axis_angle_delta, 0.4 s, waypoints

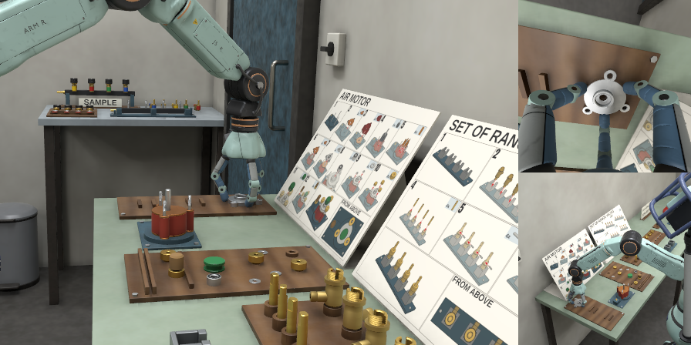R 551 231 14, 0 0 -100, 94 -35 0, 59, tips 0 -37 146, 33 20 146, -32 18 146. Base. Camera 225 -1052 364, 27 94 -22, 96 -26 4

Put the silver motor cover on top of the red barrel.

position: -0.1 -0.1 1.6; rotation: -0.42 0.90 -0.10 0.1; gripper: 4.3; thumb: 0.0 1.6 -0.4; index: -2.0 -1.3 -0.7; middle: 1.7 -1.0 -0.6
base: 0.0 0.0 0.0
